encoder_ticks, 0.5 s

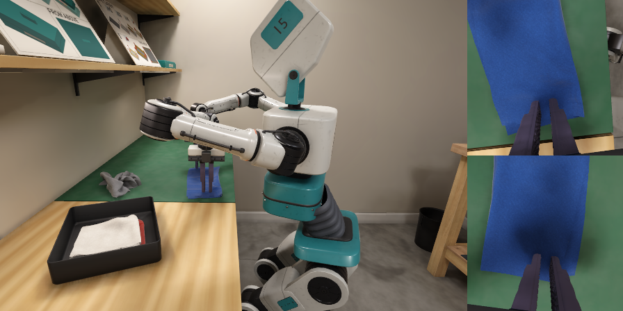R joints 107 27 -109 87 -72 80 -59, 503 -122 24, -1 3 -100, 90 43 0, 14. L joints 110 32 -103 121 -78 78 21, 352 89 24, 2 -2 -100, -91 -42 0, 14. Torso joints 223. Base. Camera -70 876 443, 35 -88 -31, -92 -38 2
3269,2354,811,3036,1223,2954,1371,14,3295,2411,871,3430,1161,2932,2291,14,223,0,0,2048

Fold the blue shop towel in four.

3258,2349,808,3032,1216,2944,1372,14,3285,2409,864,3435,1148,2921,2303,14,223,0,0,2048
